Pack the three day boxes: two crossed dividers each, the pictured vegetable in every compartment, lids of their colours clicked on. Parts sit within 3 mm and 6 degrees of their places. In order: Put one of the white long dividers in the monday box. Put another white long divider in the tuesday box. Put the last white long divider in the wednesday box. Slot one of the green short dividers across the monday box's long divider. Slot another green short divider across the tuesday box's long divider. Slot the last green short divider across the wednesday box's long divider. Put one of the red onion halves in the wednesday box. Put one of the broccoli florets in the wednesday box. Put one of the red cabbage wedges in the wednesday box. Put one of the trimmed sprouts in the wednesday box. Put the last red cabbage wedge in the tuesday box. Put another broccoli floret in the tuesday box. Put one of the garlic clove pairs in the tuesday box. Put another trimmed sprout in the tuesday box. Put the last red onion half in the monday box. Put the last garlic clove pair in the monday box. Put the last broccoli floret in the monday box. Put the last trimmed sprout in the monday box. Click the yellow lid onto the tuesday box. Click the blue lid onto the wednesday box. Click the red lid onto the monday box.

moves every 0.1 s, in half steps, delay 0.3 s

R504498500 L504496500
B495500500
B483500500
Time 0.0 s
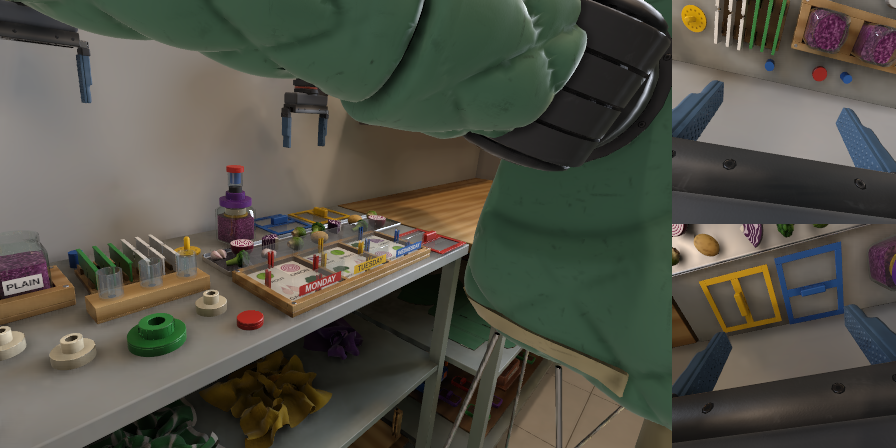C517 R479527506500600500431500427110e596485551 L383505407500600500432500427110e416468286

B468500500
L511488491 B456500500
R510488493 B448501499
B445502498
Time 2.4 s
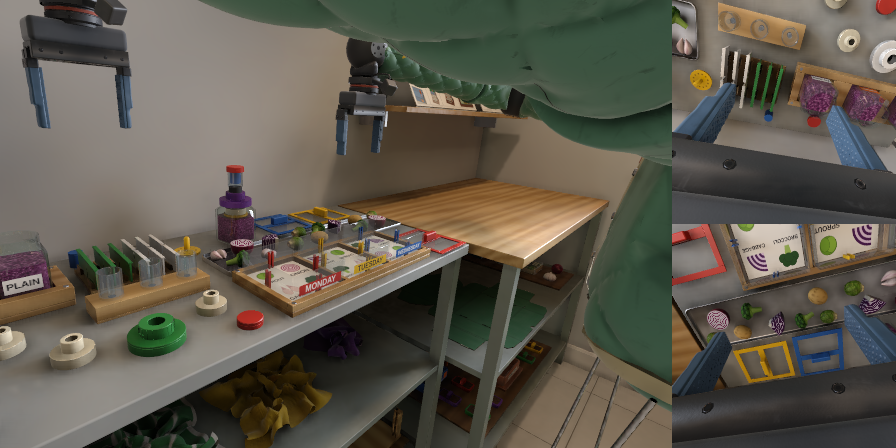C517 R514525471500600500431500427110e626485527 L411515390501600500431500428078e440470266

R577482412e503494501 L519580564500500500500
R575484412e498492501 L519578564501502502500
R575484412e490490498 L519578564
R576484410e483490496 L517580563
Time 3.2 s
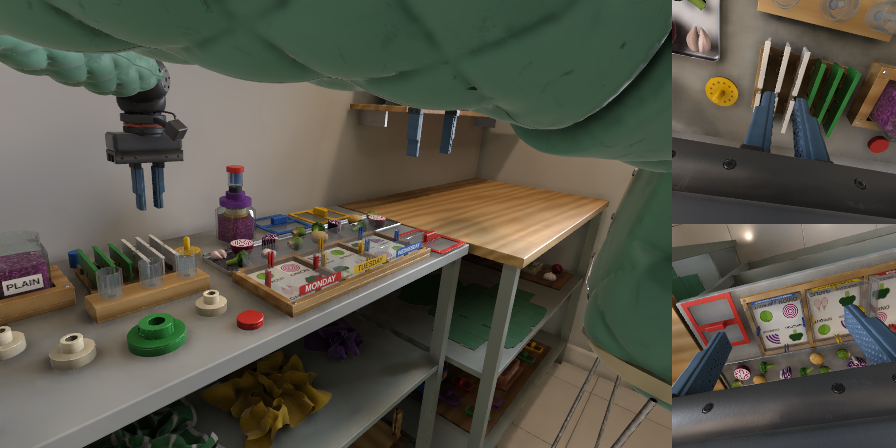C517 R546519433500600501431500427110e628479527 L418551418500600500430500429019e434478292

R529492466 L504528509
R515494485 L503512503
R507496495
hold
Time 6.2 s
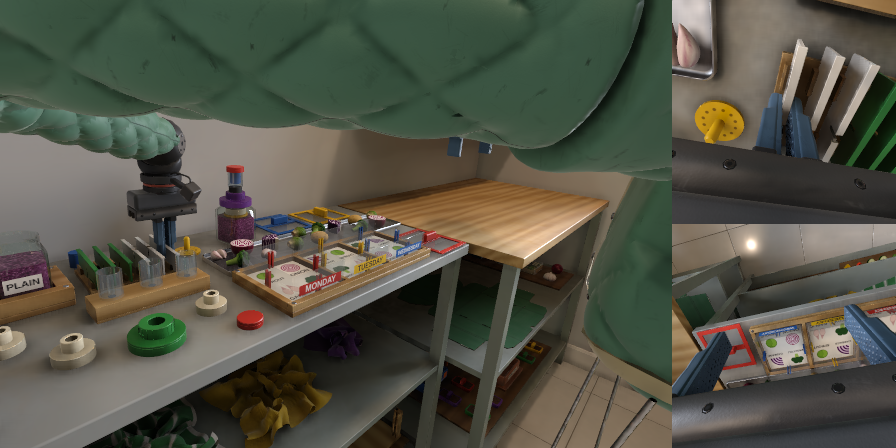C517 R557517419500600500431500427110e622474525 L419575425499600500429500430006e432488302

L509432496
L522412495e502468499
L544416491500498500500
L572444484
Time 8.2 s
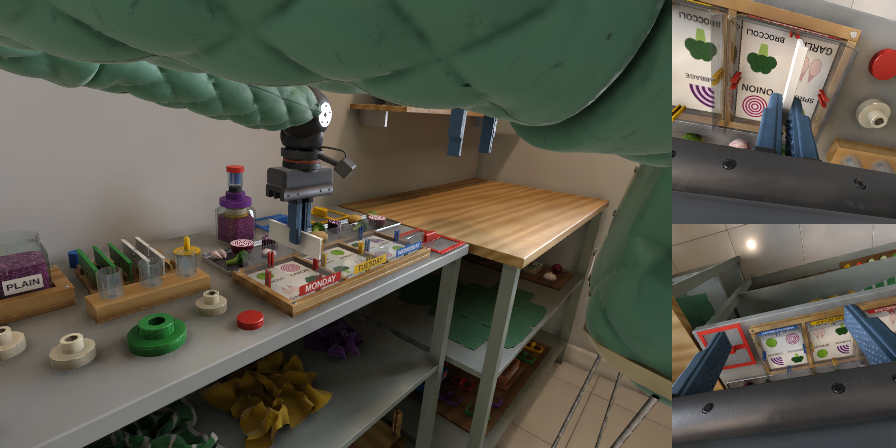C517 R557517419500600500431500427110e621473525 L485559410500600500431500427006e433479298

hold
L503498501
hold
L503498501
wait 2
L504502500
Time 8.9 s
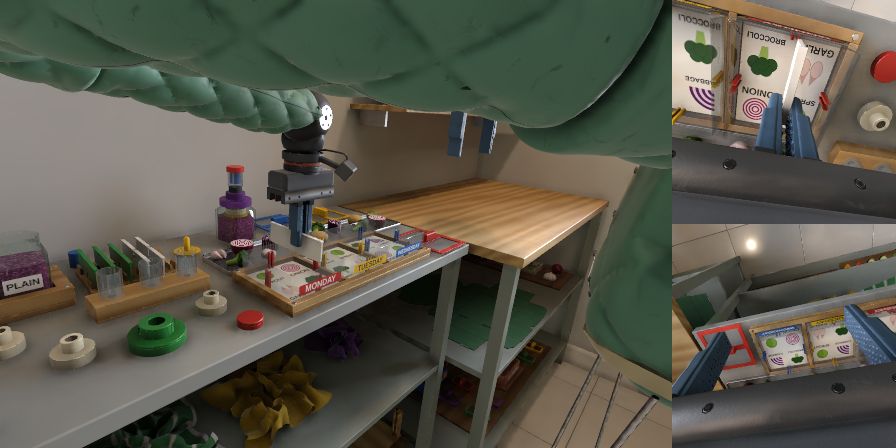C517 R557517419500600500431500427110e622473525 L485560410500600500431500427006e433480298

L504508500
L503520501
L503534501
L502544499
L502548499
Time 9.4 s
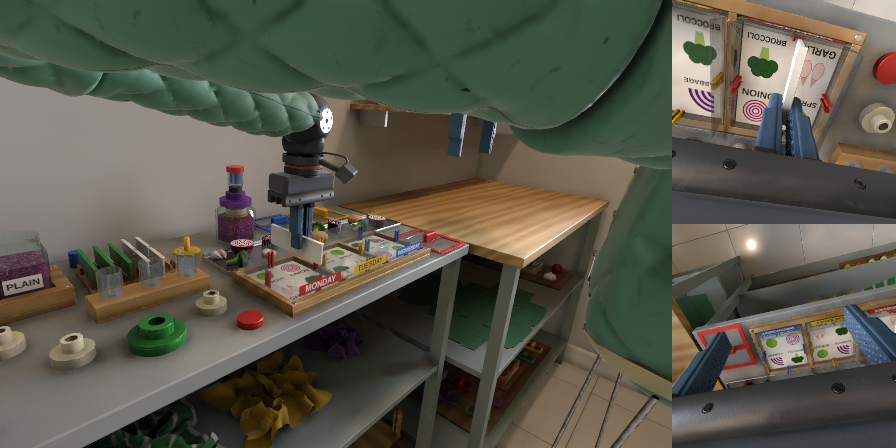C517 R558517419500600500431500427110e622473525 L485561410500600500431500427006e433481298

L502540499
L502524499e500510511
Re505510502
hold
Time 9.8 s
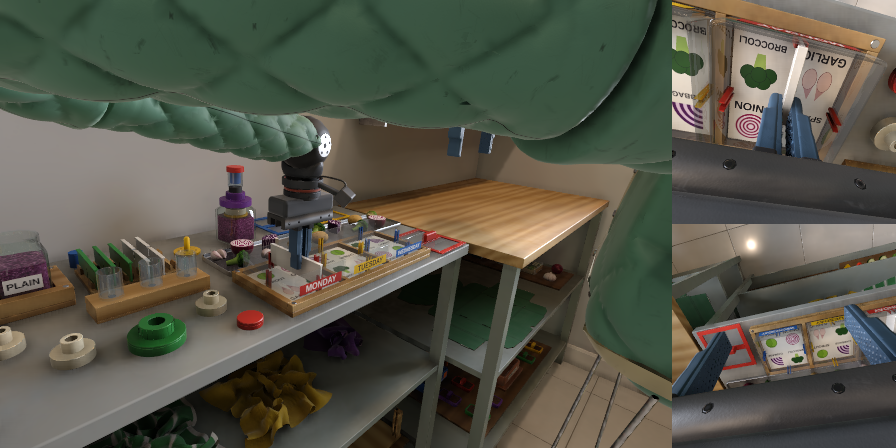C517 R557517419500600500431500427110e621473525 L485571410500600500431500427006e432486300

L503498501
hold
hold
L503496501500500500512
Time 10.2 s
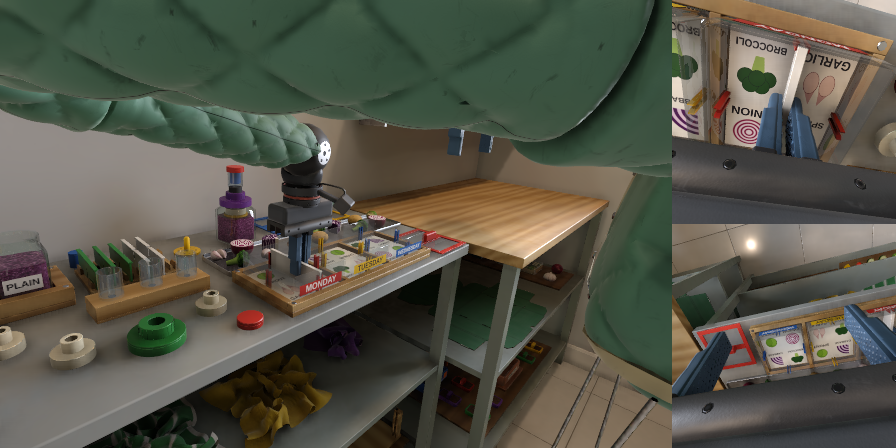C517 R558517419500600500431500427110e622473525 L485574410500600500431500427006e432485301

hold
hold
hold
hold
L502498499
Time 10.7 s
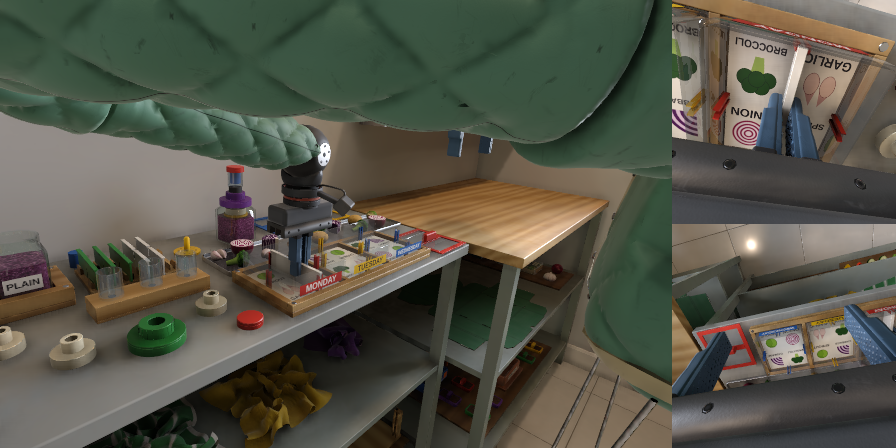C517 R557517419500600500431500427110e622473525 L485574410500600500431500427007e432486301

hold
hold
hold
hold
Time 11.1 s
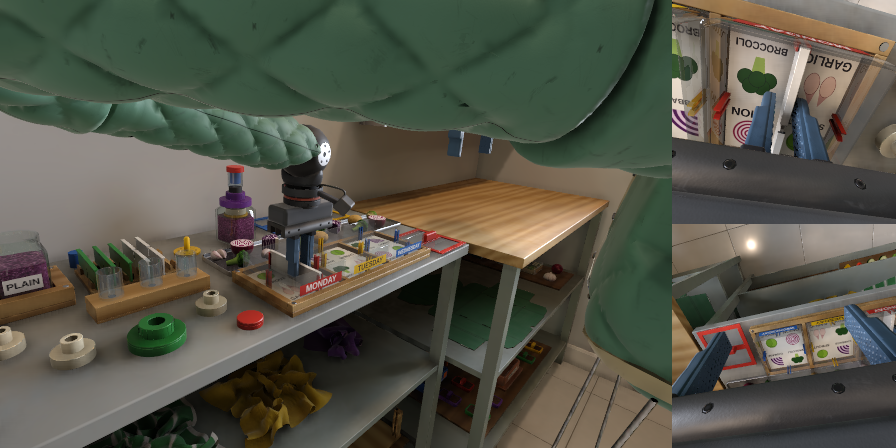C517 R558517419500600500431500427110e622473525 L485574410500600500431500427018e432486301

L502474499
L498448501
L479430503
L457430506
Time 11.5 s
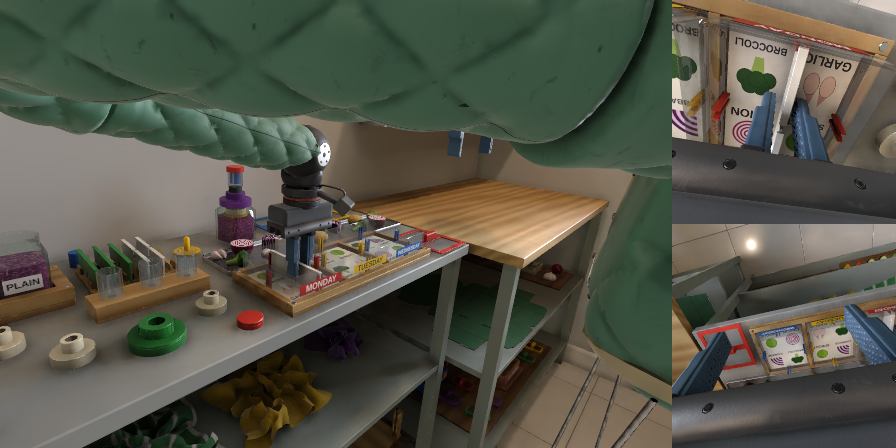C517 R557517419500600500431500427110e622473525 L485574410500600500431500427018e432486301

L427448512500502500500
L406476515
L395492515e500504491
L395496515e500500496
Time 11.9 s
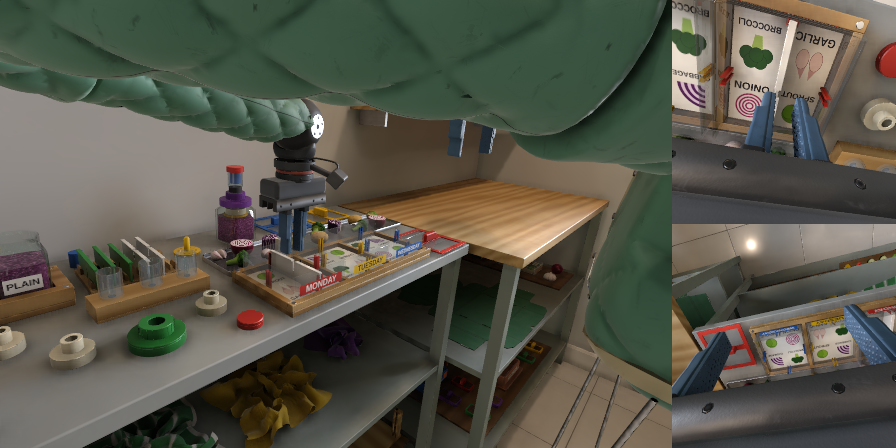C517 R558517419500600500431500427110e622473525 L480561411500600501431500427018e433481297

L400498516e500502504
L397498515500502500500
L397494515
L402496515
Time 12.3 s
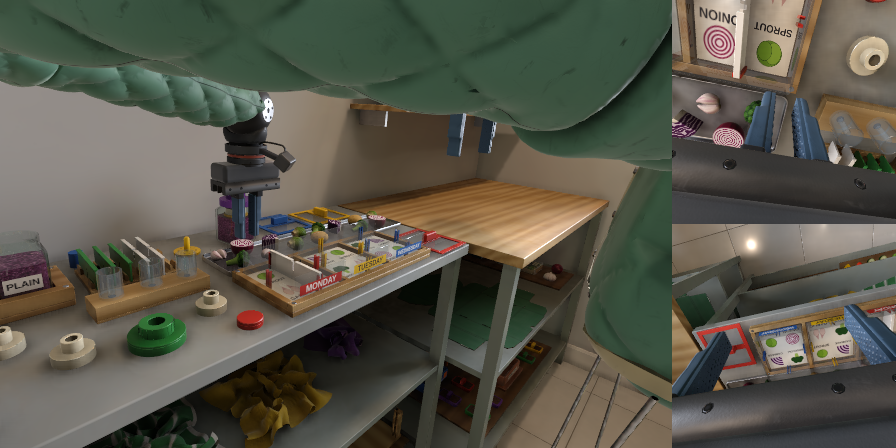C517 R557517419500600500431500427110e622473525 L458559414500600500431501428018e433480292

L398498516499502503500e497504528
L402504515e497506532
L419516514e497514532
L437530510501500502500e497522532
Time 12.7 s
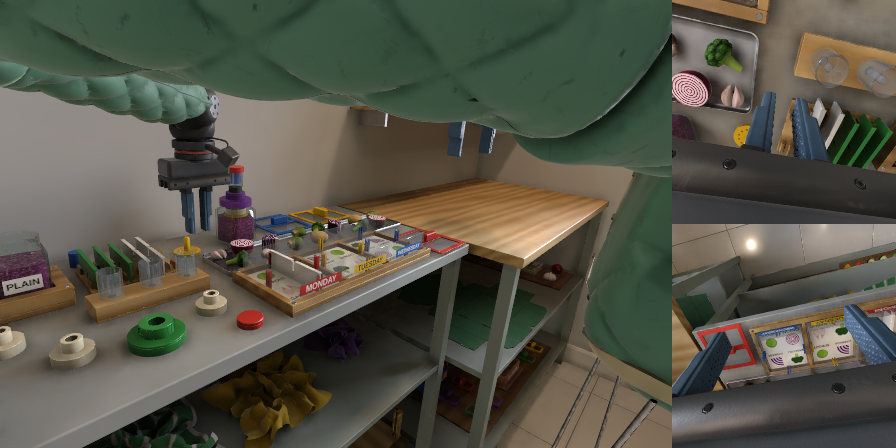C517 R557517419500600500431500427110e622473525 L435558418501600500430501429018e433482293

L465530505e498516525
L486524502e498516521
L501512502
L503502501
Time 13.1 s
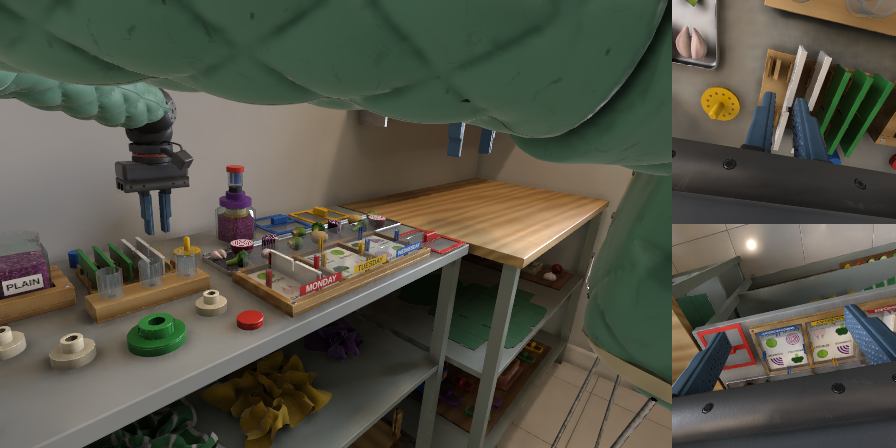C517 R557517419500600500431500427110e622473525 L417562420501600500429500429018e433483297

hold
hold
L504518500
L502538499
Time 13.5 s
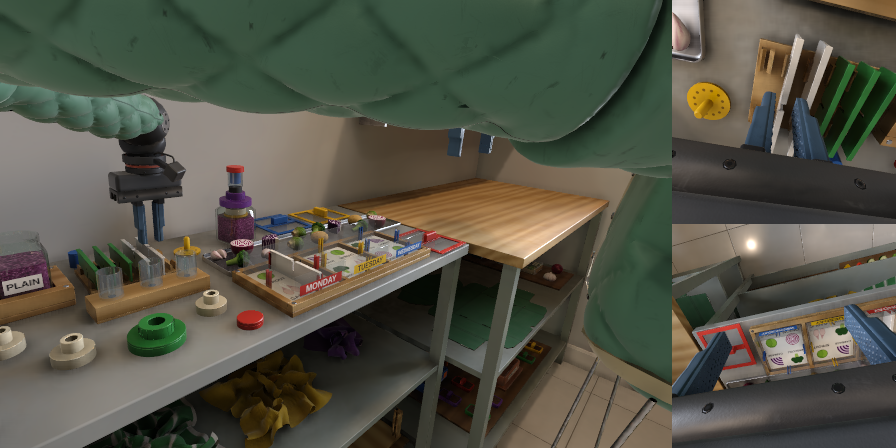C517 R557517419500600500431500427110e622473525 L414566421500600500429500429018e433485298

L502540499
L503526501
L504514500
hold
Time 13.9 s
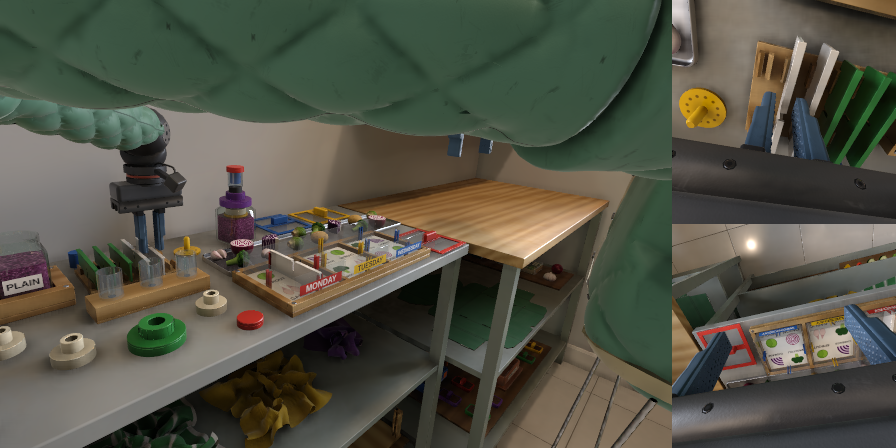C517 R557517419500600500431500427110e622473525 L414572421500600500429500429018e432487298

hold
hold
hold
L502496499500502500482
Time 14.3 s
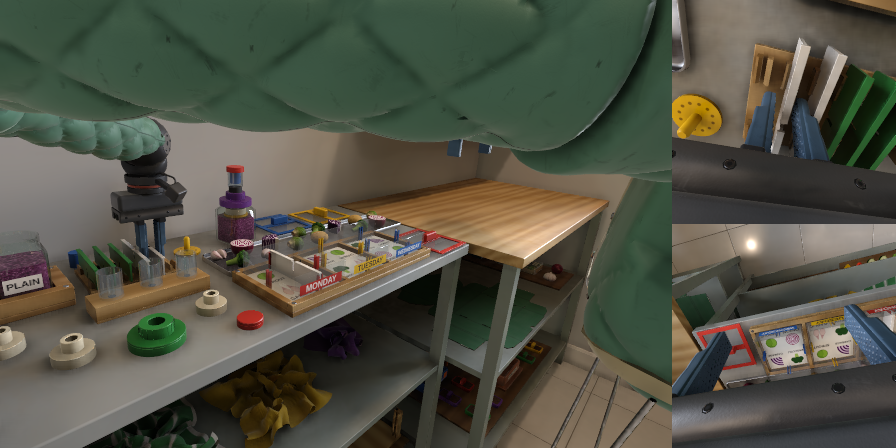C517 R557517419500600500431500427110e622473525 L414575421500600500429500429018e432489299

hold
hold
hold
hold
hold
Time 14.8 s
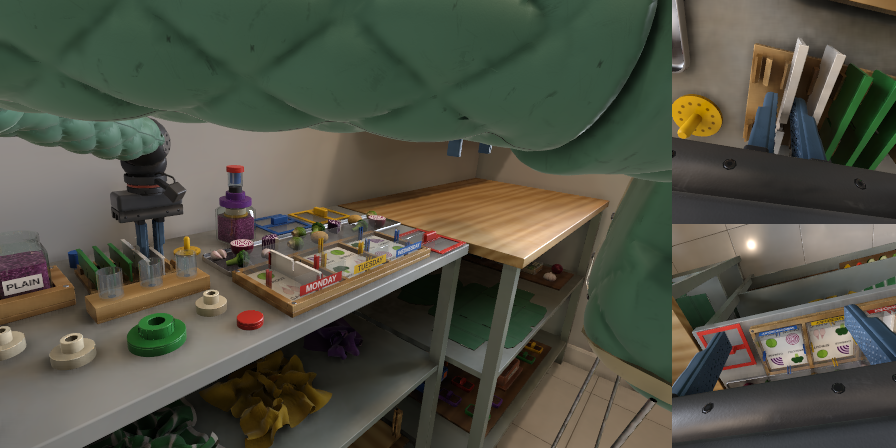C517 R557517419500600500431500427110e622473525 L414575421500600500429500430006e432489299

L503482501
L503458501e500484511
L509432500e501474506
L522412501e501472506
L548418505500498500500e500474511
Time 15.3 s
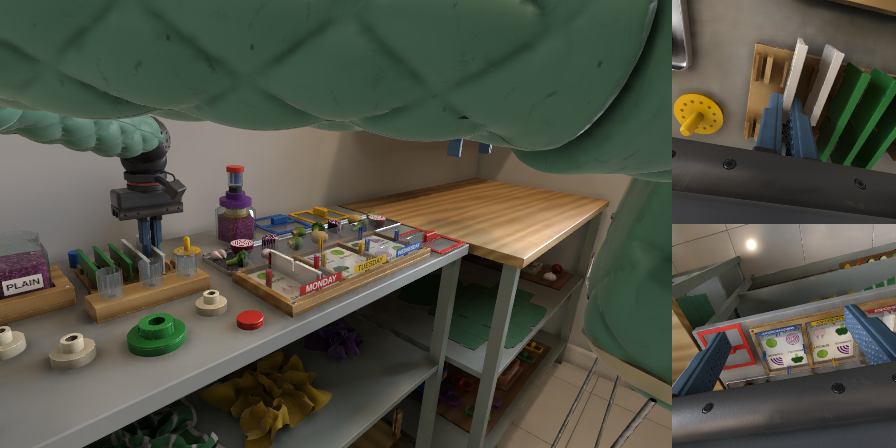C517 R557517419500600500431500427110e622473525 L414573421500600500429500430006e432488298

L579444511e500484515
L599472516e500490524
L608490518e499494533
L606496517500498500500
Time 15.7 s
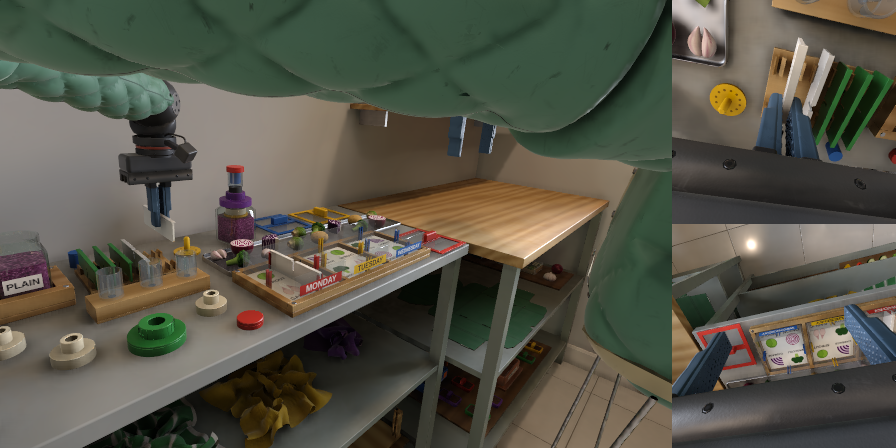C517 R558517419500600500431500427110e622473525 L421557422500600501429500429006e433481297

L607496514
L611498514499498498500
L609498515e499498548
L608496516
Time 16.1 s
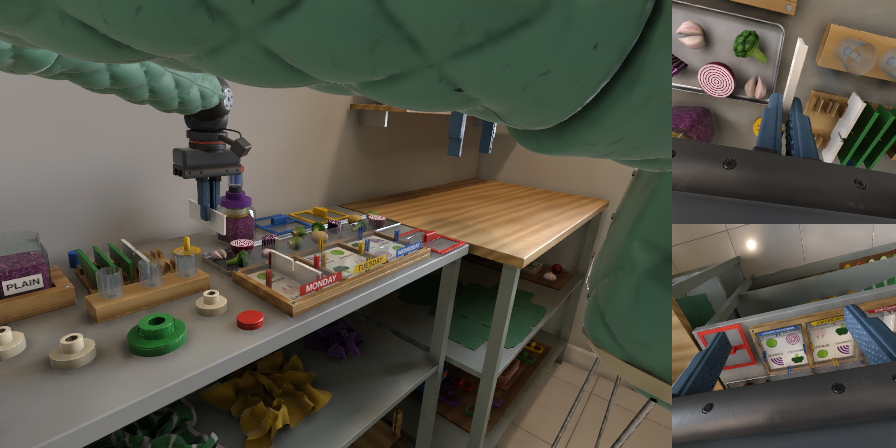C517 R558517419500600500431500427110e622473525 L441555425499600500430500429006e433479300

L610496517500498500500
L609498515
L608498516e504496564
L608498516
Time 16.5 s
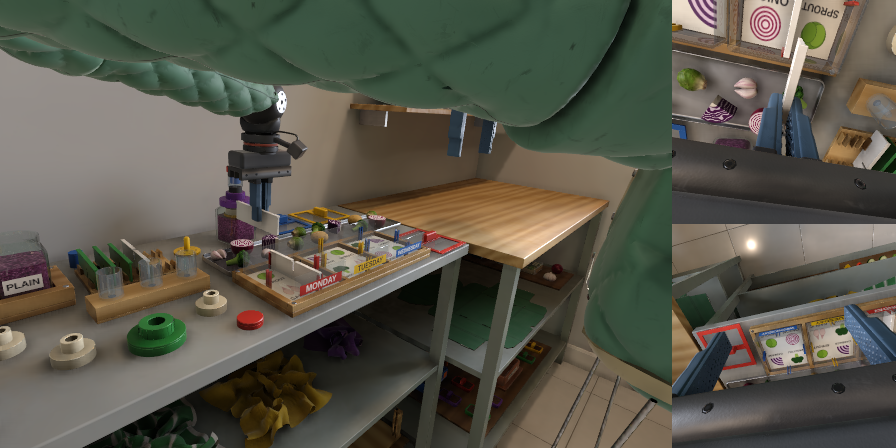C517 R557517419500600500431500427110e622473525 L467555429500600500430500428006e433477308

L608498516500498500500
L600502515
L589506513
L565512509e511508554
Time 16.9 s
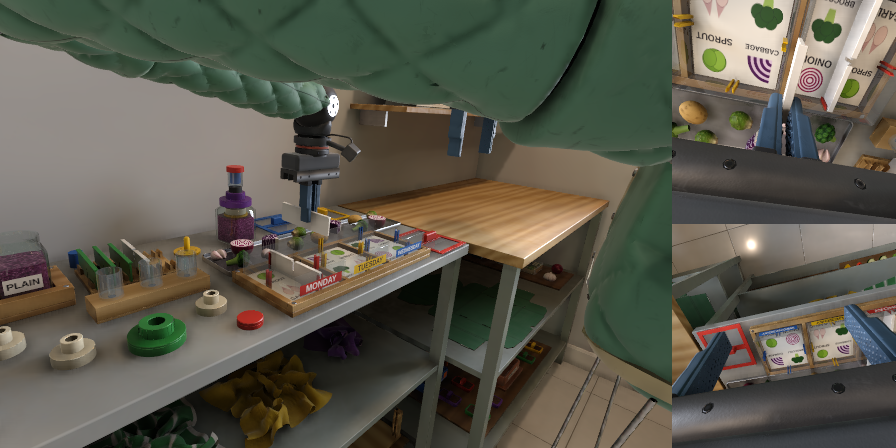C517 R558517419500600500431500427110e622473525 L491555432500600500431500428006e434476321

L538518503
L520514500
hold
hold
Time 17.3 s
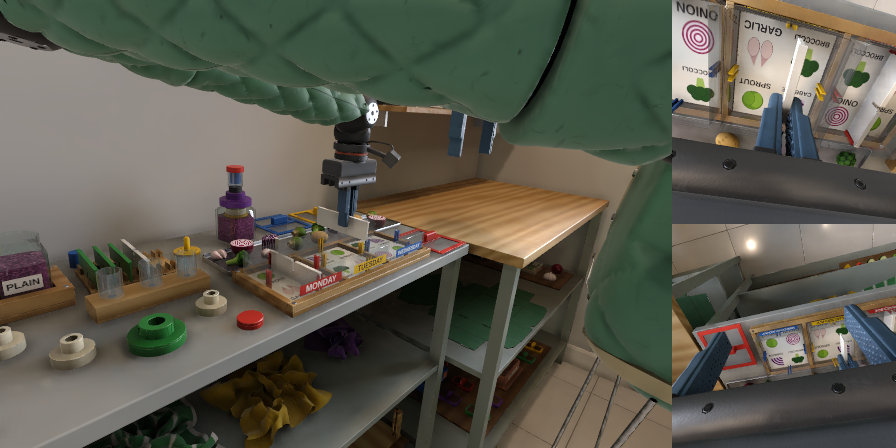C517 R558517419500600500431500427110e622474525 L507558435499600500432499427006e436477334

L501498497
hold
hold
hold
L499498498
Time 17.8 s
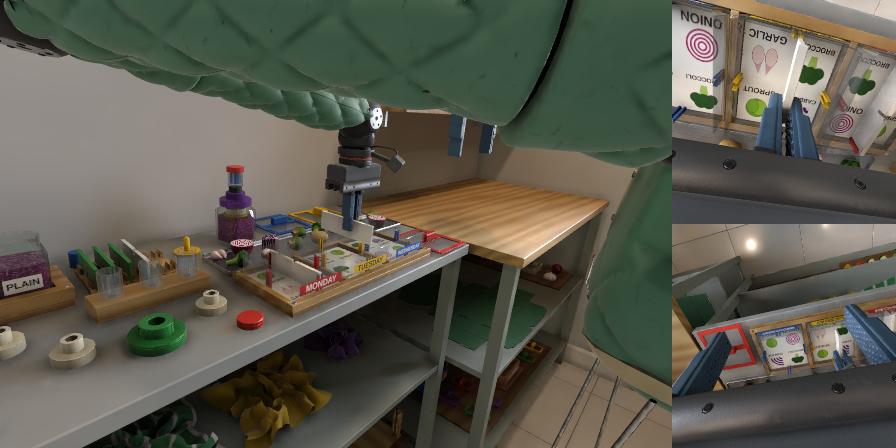C517 R558517419500600500431500427110e622474525 L509559435500600500432500427006e436478336

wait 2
L501498497
hold
L501500497
L501516497
L502536499
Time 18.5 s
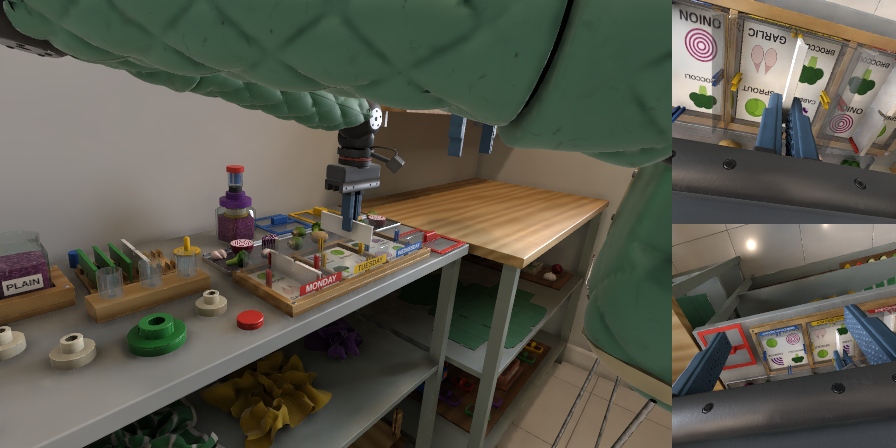C517 R558517419500600500431500427110e622474525 L508559435500600500432500427006e436478336

L502550499
L502554499
L501542497
L501524497e501518506
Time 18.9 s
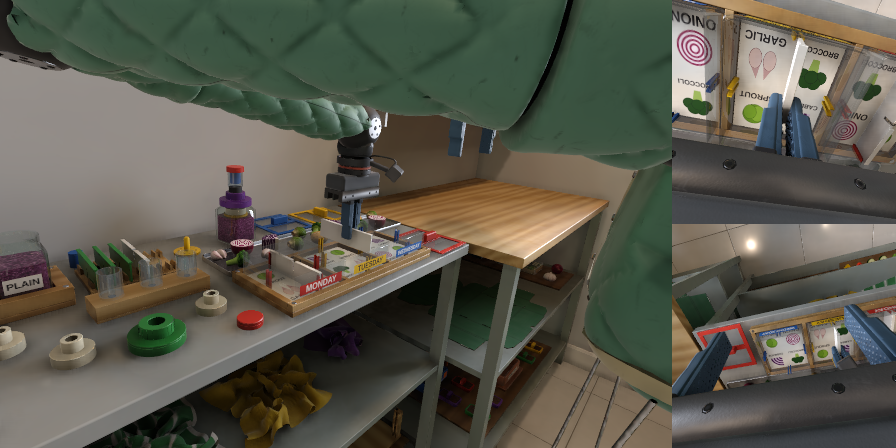C517 R558517419500600500431500427110e622474525 L508564435500600500432500427006e436481336

L501512497e500506504
hold
hold
hold
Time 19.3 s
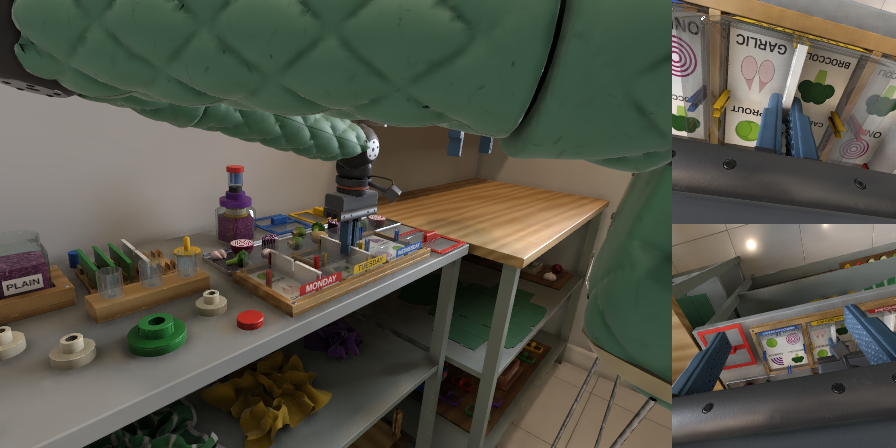C517 R558517419500600500431500427110e622473525 L508573435500600500432500427006e436486337

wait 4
L502498499500500500512
hold
hold
hold
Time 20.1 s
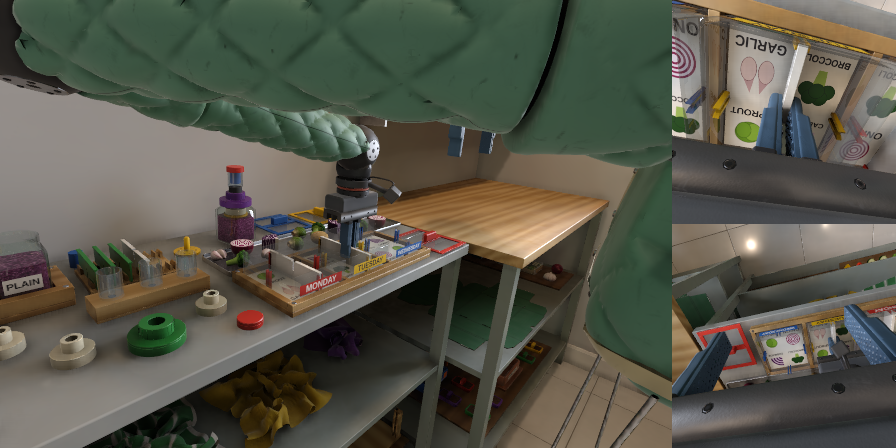C517 R558517419500600500431500427110e622473525 L508574435500600500432500427006e436486338

hold
hold
hold
L501474497
